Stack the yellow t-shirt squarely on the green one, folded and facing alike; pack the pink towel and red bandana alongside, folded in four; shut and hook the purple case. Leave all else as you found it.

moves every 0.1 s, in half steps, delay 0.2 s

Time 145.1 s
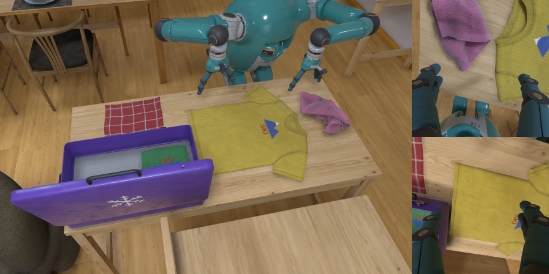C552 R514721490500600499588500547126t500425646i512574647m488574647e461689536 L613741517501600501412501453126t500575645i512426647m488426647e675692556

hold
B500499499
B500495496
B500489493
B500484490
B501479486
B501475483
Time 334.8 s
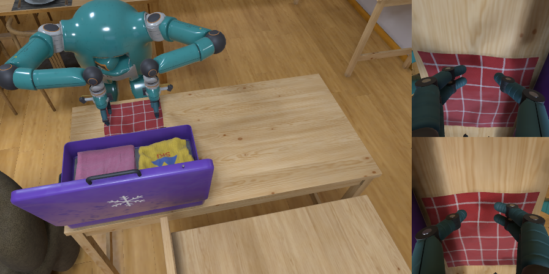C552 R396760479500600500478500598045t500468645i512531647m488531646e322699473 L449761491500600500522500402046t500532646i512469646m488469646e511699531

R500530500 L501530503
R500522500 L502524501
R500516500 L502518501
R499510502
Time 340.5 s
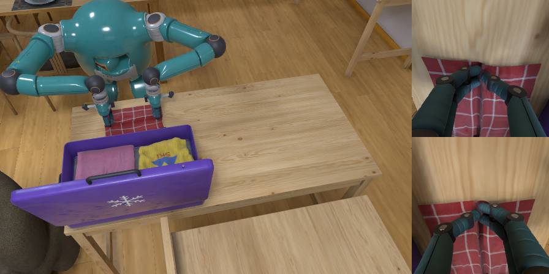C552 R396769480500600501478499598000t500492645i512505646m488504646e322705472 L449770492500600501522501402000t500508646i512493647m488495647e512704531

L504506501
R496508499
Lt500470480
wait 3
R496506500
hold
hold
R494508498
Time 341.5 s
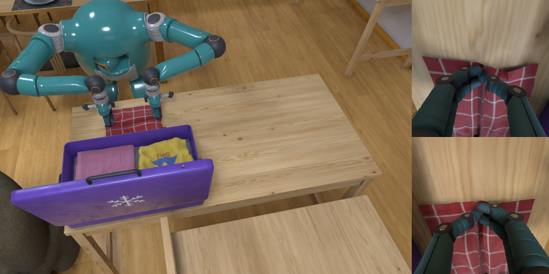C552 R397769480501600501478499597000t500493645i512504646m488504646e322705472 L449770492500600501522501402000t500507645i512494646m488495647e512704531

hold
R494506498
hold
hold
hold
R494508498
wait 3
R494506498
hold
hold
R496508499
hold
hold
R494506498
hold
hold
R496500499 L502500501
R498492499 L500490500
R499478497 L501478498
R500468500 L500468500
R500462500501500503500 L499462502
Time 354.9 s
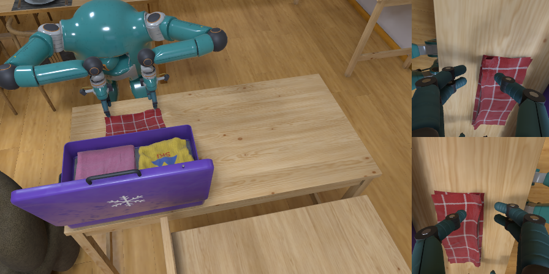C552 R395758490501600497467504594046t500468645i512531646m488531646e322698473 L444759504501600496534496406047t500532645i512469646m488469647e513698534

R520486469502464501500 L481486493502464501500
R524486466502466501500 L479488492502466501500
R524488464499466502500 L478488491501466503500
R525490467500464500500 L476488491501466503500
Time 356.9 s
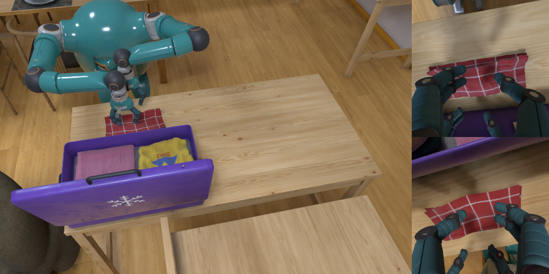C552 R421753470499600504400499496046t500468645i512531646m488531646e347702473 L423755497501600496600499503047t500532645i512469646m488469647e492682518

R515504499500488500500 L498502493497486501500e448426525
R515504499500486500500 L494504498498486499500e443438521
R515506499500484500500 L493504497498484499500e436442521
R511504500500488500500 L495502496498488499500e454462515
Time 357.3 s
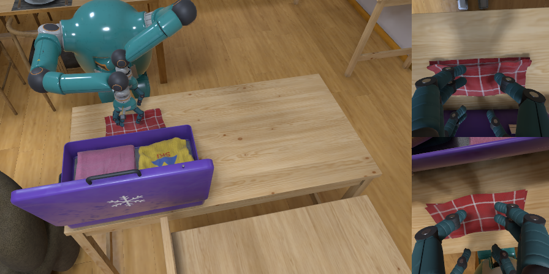C552 R424754470499600505401500486046t500468645i512531646m488531646e350703474 L422755496501600496599500514047t500532645i512469646m488469647e480660524

hold
hold
hold
R499506502 L500508500
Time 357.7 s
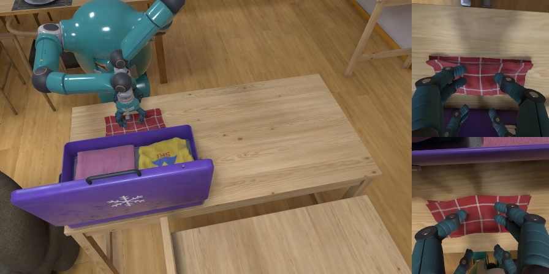C552 R426755470499600505402500478046t500468645i512531646m488531646e353703474 L420755495502600495598499522047t500532645i512469646m488469647e471652527

R501516503 L500518500
R501528503 L503528499501502503500e489506489
R502534505502500501500 L503534497e485504488
R502534505 L501538496499502502500e480504486
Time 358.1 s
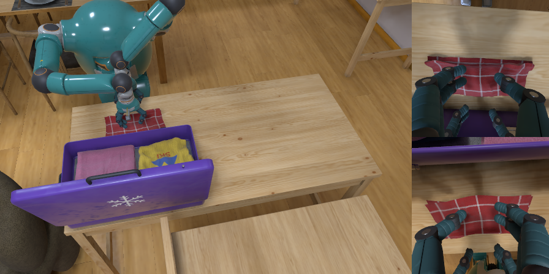C552 R426757470499600504402500478046t500468645i512531646m488531646e353704474 L421757495502600495598499522047t500532645i512469646m488469647e471653526

R500534504 L501538496e478506485
R499530502 L503532497e481504488
R501520503 L503522499e486502492
R501510503 L500510500499502502500e493500497
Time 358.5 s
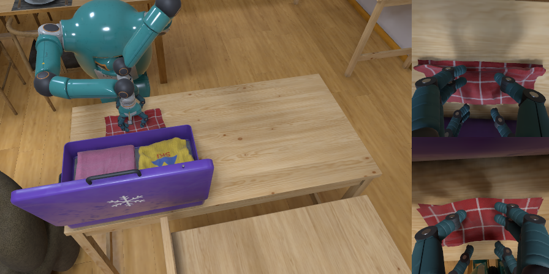C552 R426764471499600505402500478046t500468645i512531646m488531646e353708474 L421765494500600495598501521047t500532645i512469646m488469647e467654523

hold
R500500500 L500500500500500500500
hold
hold
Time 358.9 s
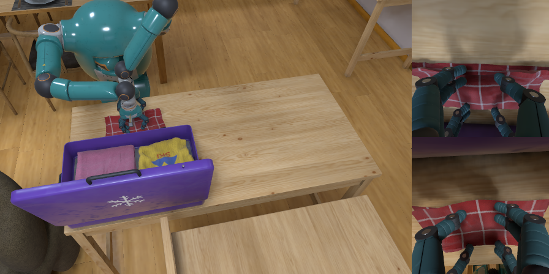C552 R427767471499600505402500478046t500468645i512531646m488531646e353710474 L421768494499600494598502520047t500532645i512469646m488469647e465654522

R500502500 L500502500
R500506500 L500504500
R500508500 L500506500
R500508500 L500506500
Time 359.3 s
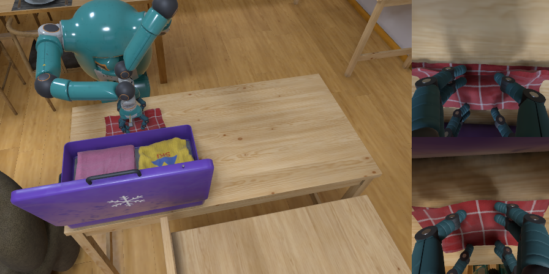C552 R427767471499600505402500478046t500468645i512531646m488531646e353710474 L421768494500600495598501520047t500532645i512469646m488469647e465654522

R500508500 L500506500
R500506500
R499506502 L500504500
R499508502 L500506500
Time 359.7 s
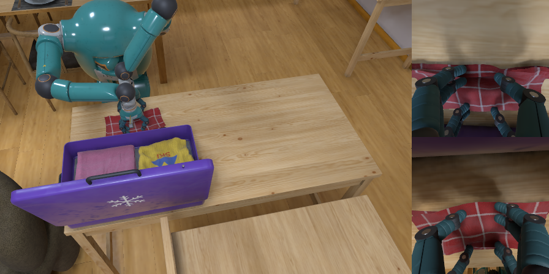C552 R426769471499600505402500478046t500468645i512531646m488531646e353711474 L421769494500600495598501520047t500532645i512469646m488469647e464654522

R500510500 L501506498
L501506498
R500508500
Ri500499501
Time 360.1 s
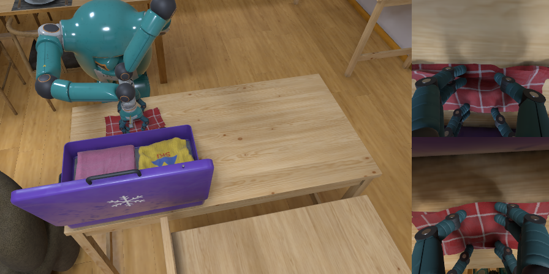C552 R427769471499600505402500478046t500468645i512532646m488531646e353711474 L421770494500600495598501520047t500532645i512469646m488469647e463655521

Rt500500501 L501506498
hold
Lt500499500
R500506500 L501504498
Li500500501
hold
Lt500499501
hold
Rt500505500i500495500m500496500 Lt500496500i500505500m500504500
R500508500 Lt500494500m500505500
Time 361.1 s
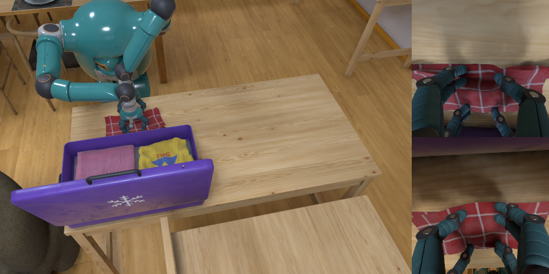C552 R427769471499600505402500478046t500468646i512531647m488531646e353711474 L421770494500600495598501520046t500532646i512469647m488469647e463654521

Rt500506500i500495500m500496501 Li500506500m500505500
Rt500506500i500495500m500496501 Lt500495500i500506500m500505500
Rt500506500i500495500m500495500 Lt500495500i500506500m500505500
Rt500506500i500495500m500494500 Lt500495500i500506500m500505500
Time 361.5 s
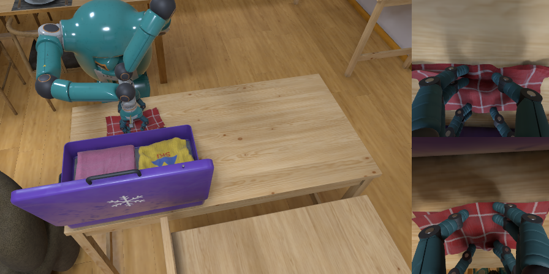C552 R427769471499600505402500478038t500472646i512528647m488528647e353711474 L421770494500600495598501520037t500528646i512474647m488473647e463654521

Rt500506500i500495500m500494500 Lt500495500i500506500m500505500
Rt500506500i500495500m500495500 Lt500495500i500505500m500505500
Rt500505500i500495500m500494500 L502506501t500495500i500505500m500505500
Rt500505500i500495500m500494500 Lt500495500i500505500m500505500
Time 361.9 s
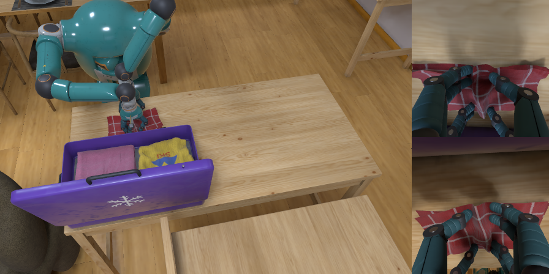C552 R427769471499600505402500478026t500479646i512523646m488521647e353711474 L421770494500600495598501520026t500523645i512480647m488479647e463654521

R498506499t500505500i500495500m500494500 Lt500495500i500505500m500505500
Rt500505500i500496500m500494500 Lt500495500i500505500m500505500
R498508499t500505500i500496500m500494499 Lt500495500i500505500m500505500
Rt500505500i500496500m500494499 Lt500495500i500505500m500505500
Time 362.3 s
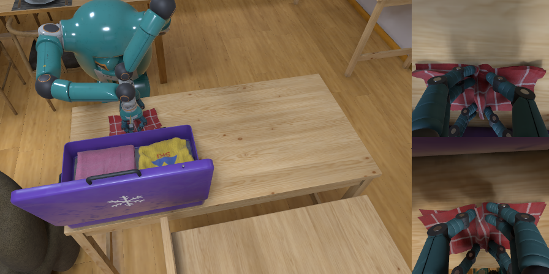C552 R427769471499600505402500478014t500485645i512517646m488515647e353711474 L421770494500600494598501520016t500518645i512484647m488484647e463654521

Rt500505500i500496500m500494500 Lt500495500i500505500m500505500
Rt500504500i500496500 Lt500495500i500505500m500505500
Rt500504500i500496500m500495500 Lt500495500i500505500m500506500
Rt500504500i500496500m500494499 Lt500495500i500505500m500506500
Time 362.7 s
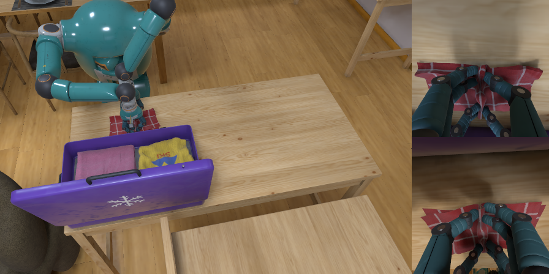C552 R427769471499600505402500478003t500490645i512513646m488509647e353711474 L421770494500600494598501520006t500512645i512489647m488490647e463654521

Rt500500501i500496500 Lt500495500i500505500m500506500
Rt500499500i500496500m500494499 Lt500500499i500506500m500507500
Ri500495500m500494499 L500506500t500497499i500502499m500503499
Ri500495500m500494499 L502506501t500485493i500511495m500512494
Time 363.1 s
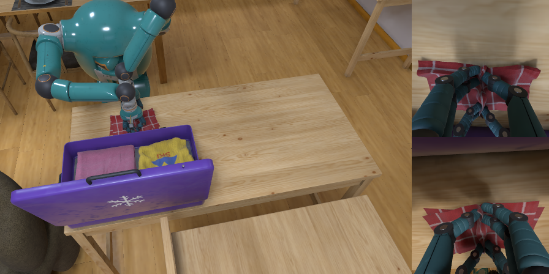C552 R427769471499600505402500478000t500492646i512509646m488506647e353711474 L421770494500600494598501520000t500510647i512492647m488493648e463654521

Ri500495500m500498499 Lt500473486i500519490m500520489
Ri500495500 Lt500466478i500526485m500527484
R500506500i500495500
Rt500512495i500492496m500488495
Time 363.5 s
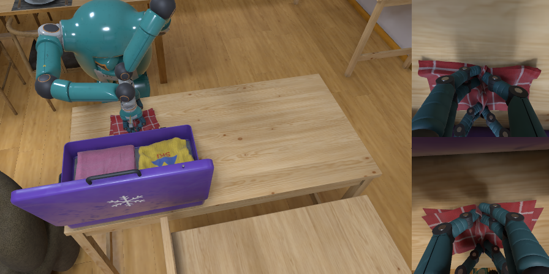C552 R426769471499600505402500478000t500490646i512505647m488505648e353711474 L421770494500600494598501520000t500510646i512493647m488494648e463654521

Rt500523487i500483490m500479489 L502506501
Rt500531479i500477485m500473484
Rt500530480
R501506498
R501508498i500479487
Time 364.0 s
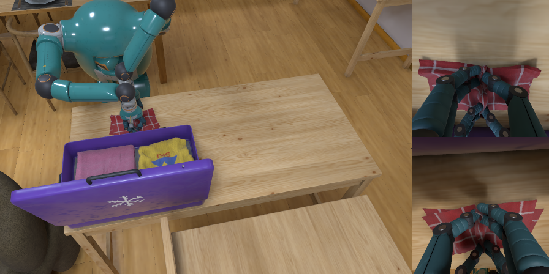C552 R427769471499600505402500478000t500492645i512502645m488503647e353711474 L421770494500600494598502520000t500510646i512493647m488494648e463654521

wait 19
R500496500 L502498501
R500486500 L502488501
R501470498 L502472501501498498500e524498511
R498458499 L502460501e536502512
R498454499500502500500 L502456501e540502513
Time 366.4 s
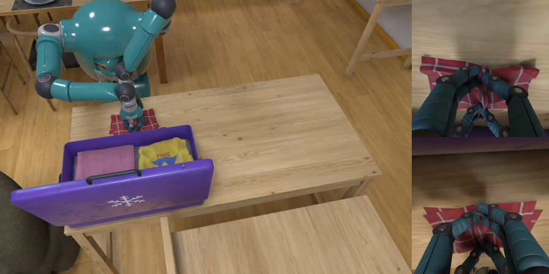C552 R427768472499600505402500478000t500492644i512502645m488503647e353710474 L421769494500600495598501520000t500510646i512493647m488494648e464654522

R501456498 L501456498503500499500e538504512
R501458498 L501456498e536508512
R501456498500502500500 L500456500500502500500e536508512
R498454499 L500456500e532508510
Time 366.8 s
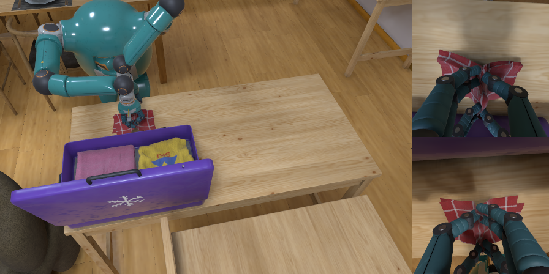C552 R426759471499600505402500479000t500492644i512502645m488503647e353705474 L422760494501600495598500521000t500510646i512493647m488494648e472654525

R498456499500502500500 L500456500500502500500e529510507
R499456497500502500500 L499456497e528512506
R497456497500504500500 L499458497500504500500e524512505
R495462496500510500500 L501462498500510500500e523516500
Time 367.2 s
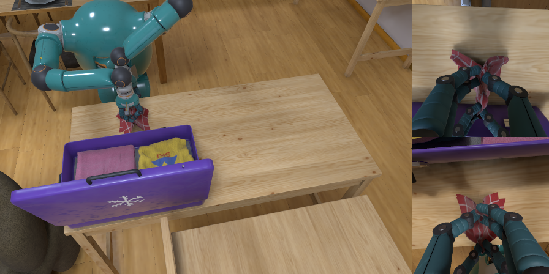C552 R426749471499600505402500480000t500492644i512502645m488503647e353700475 L422750494501600495598500520000t500510646i512493647m488494648e479656527

R493468495499518502500 L501468498500518500500e523520496
R489474494498524499500 L502474494499522497500e519522494
R486476492498526499500 L501478492499526497500
R482478491498526499500 L502478490498526499500
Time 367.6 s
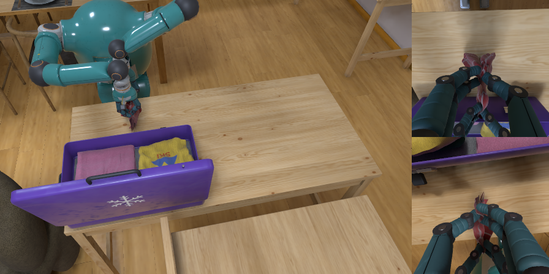C552 R425741471499600505401500488000t500492644i512502645m488503647e353696475 L422742493500600495599500512000t500510646i512493647m488494648e484659528

R480476490498526499500 L502480488498526499500e511510498
R476478489498526499500 L502482488498526499500e514520492
R475480488498528499500 L501482485498528499500e511516494
R476480489498528499500 L503482486498528499500t500467479
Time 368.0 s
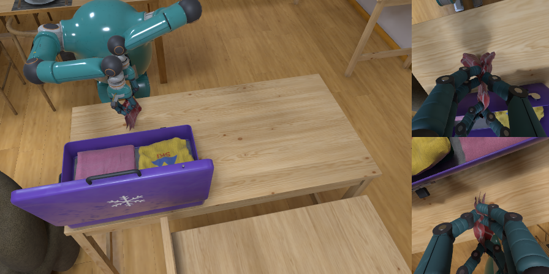C552 R422736469501600503400501507000t500492644i512502645m488503647e349693475 L422737491500600494600499493000t500510646i512493647m488494648e487662527

R478480490498526499500 L503480486498526499500
R478482490498526499500 L501482487496526499500
R478484490498528499500 L501484487497526497500
R479484492498528499500m500475485 L499484485497528497500
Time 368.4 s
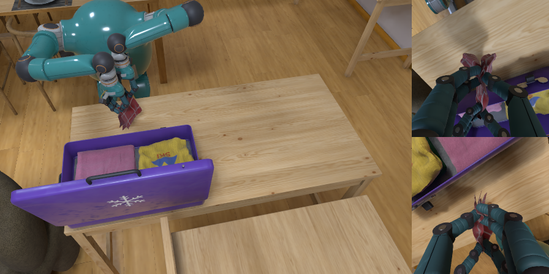C552 R417731466502600502404502527000t500493644i512502645m488503647e343690475 L423733488499600493596499473000t500510646i512493647m488494648e489664527

R479484494496526499500 L498486484497528497500
R479482494497526497500 L498486484497526497500
R476484495497526497500t500528482 L496486483497526497500
R476484495496528499500 L494486483497526497500
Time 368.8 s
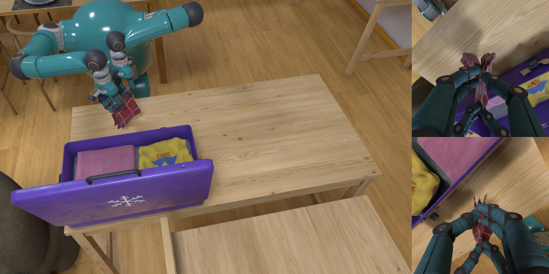C552 R412728464503600499411503546000t500493644i512502645m488502646e338688475 L423730485499600490589496454000t500510646i512493647m488494648e488665526

R476486495496528499500 L494486483497526497500
R478486496499526497500 L496486481496526499500
R480486497499526497500 L494488481496528499500
R480488497496526499500 L494488481497528497500
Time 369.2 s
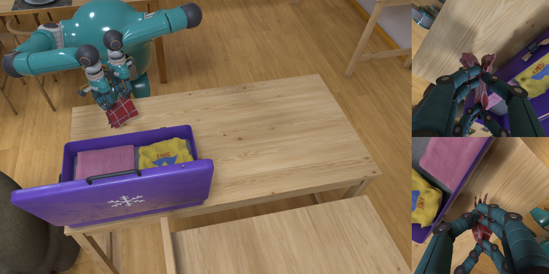C552 R407724463505600496422507563000t500493644i512502645m488502646e333686475 L422727481499599489578493438000t500510646i512493647m488494648e487665524

R480488497496526499500 L494488481497526497500
R481488495497526497500 L494486481497526497500
R482488495498528495500 L494486481498526495500
R482490497498526495500 L493488480498526495500
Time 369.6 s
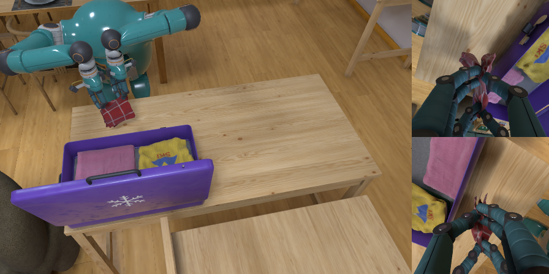C552 R403721462506600493436509576000t500493644i512502645m488502646e328684476 L421724477498599487564491424000t500510646i512493647m488494648e485666522

R482490497497526497500 L493488480497526497500
R484490498497526497500 L493488478495526496500e487496495
R484490498497526497500 L493488478496526494500
R484490498498528495500 L491488477498526495500
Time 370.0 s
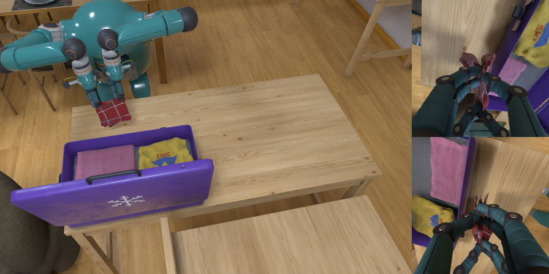C552 R399719462508599490453513587000t500493644i512502645m488502646e323682477 L419721472499599485547488413000t500510646i512493647m488494648e483667520

R486492497498526495500 L493490478497526497500
R490494498497522497500 L494492483497520497500
R492496499498516499500 L495494490497514497500
L498496495498508499500
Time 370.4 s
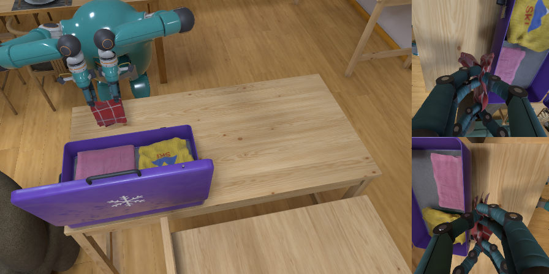C552 R395717461509599486471516594000t500493644i512502645m488502646e320681478 L418719467499599483529484405000t500509646i512493647m488494647e480667519

R498500499500502500500
L501500498500500500500
hold
hold
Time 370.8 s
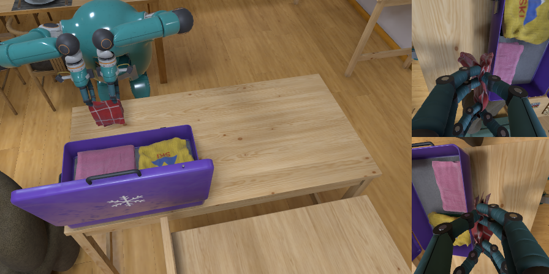C552 R394716461508598485478517596000t500493644i512502645m488502646e319681478 L417718466498598482522483404000t500509646i512493647m488494647e479667518

hold
hold
hold
hold
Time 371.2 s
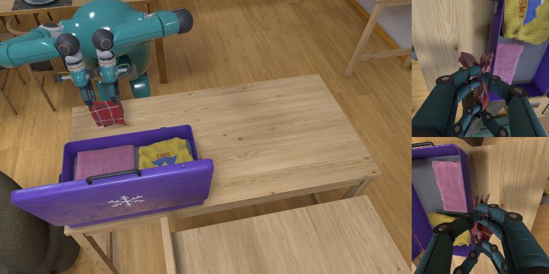C552 R394717461508598484478517596000t500493644i512502645m488502646e319681478 L417718466499598482522483404000t500509646i512493647m488494647e479667518

hold
hold
hold
B504501500
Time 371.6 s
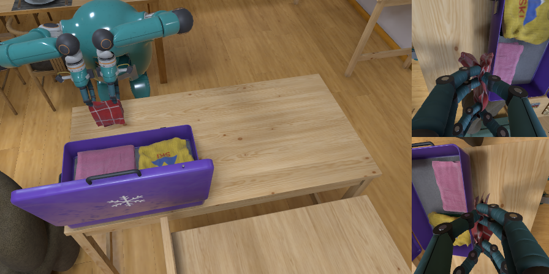C552 R394717461508598485478517596000t500493644i512502645m488502646e319681478 L417718466499598482522483404000t500509646i512493647m488494647e479667518

B515505500
B529509500
R505504493 B542513500
B551516500
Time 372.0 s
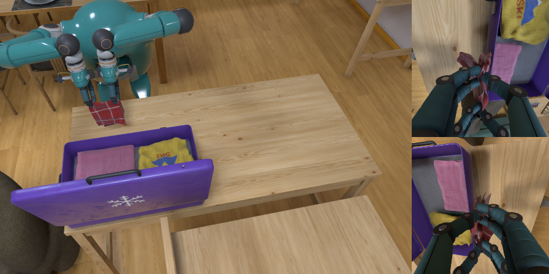C552 R396716458508598484478517596000t500493644i512502645m488502646e320681476 L418717463499598482522482404000t500509646i512493647m488494647e480667516

B553517500
B549516501
B540513501
B527508500
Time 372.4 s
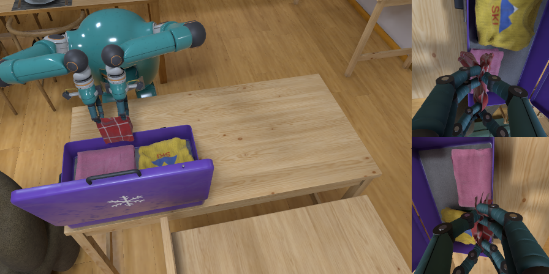C552 R408717438508598485478517596000t500493644i512502645m488502646e331681458 L430718442499598482522483404000t500509646i512493647m488494647e491667497

B512504500
hold
hold
hold
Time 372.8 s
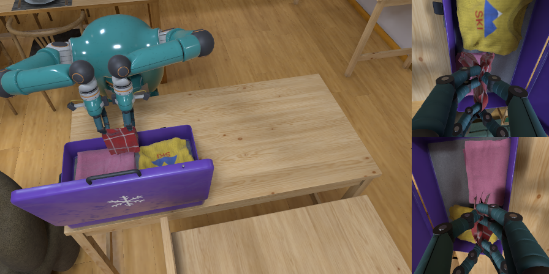C552 R414717428508599485478516596000t500493644i512502645m488502646e338681446 L436718433499598483522483404000t500509646i512493647m488494647e498667486

hold
hold
hold
hold
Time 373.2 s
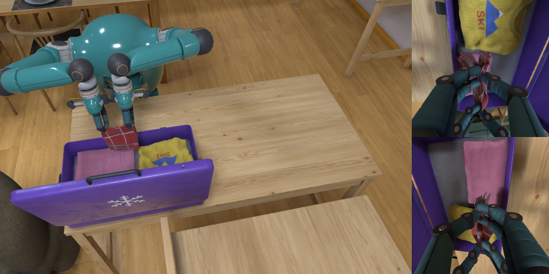C552 R413717429508598485478517596000t500493644i512502645m488502646e337681447 L436718434499598482522483404000t500509646i512493647m488494647e497667487

R497500492498500499500 L496500494498500499500
R491500484496500499500 L491500484496500499500
R484502475494500498500 L484500475494500498500
R480502469492500499500 L477502470492500499500
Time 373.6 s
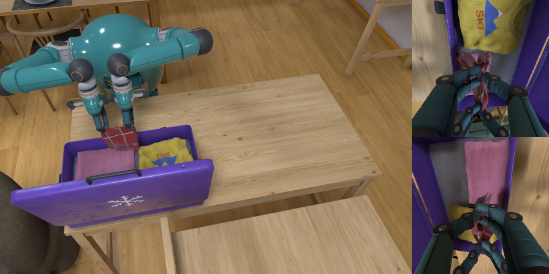C552 R413716428508598484478518596000t500493644i512502645m488502646e337681447 L435718433499598481522482404000t500509646i512493647m488494647e497667486

R477502465490500498500 L477502465490500498500
R477502464490500498500 L479502464490500498500
R479502464491502496500 L479502464490500498500
R479504464491502496500 L481504465490500498500
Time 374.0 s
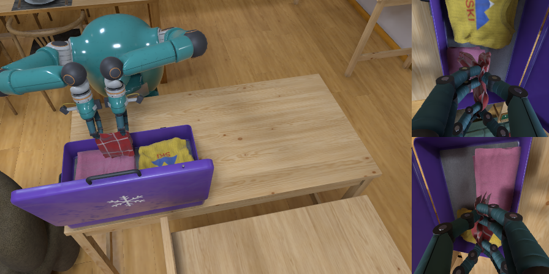C552 R408717421510597478478524595000t500493644i512502645m488502646e333682447 L431718426500597476522476405000t500509646i512493647m488494647e492667484

R481504465490500498500 L481504465490502498500
R482504463490500498500 L481504465490502498500
R484506464488500498500 L484506464488500498500
R484506464488500498500 L484506464488500498500
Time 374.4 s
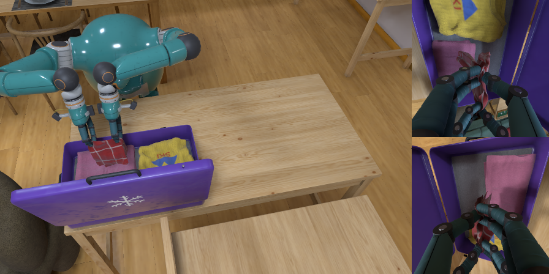C552 R404717414512595471479531593000t500493644i512502645m488502646e329683448 L427719418501595469521469407000t500509646i512493647m488494647e486668481

R486506463488500498500 L486506463488500498500
R489508462488500498500 L488506463488500498500
R492510460486500497500 L491508462486500497500
R491512462486500497500 L493512463486500497500
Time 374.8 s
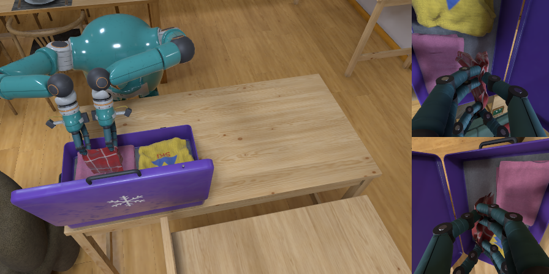C552 R401719405513592463479539590000t500493644i512502645m488502646e325685448 L424720410503592461520461410000t500509646i512493647m488495647e481670478

R493514463488500498500 L495514464488500498500
R496518464489500496500 L495516464488500498500
R496520464488500498500 L496520464488500498500
R496522464488500498500 L498522465488500498500
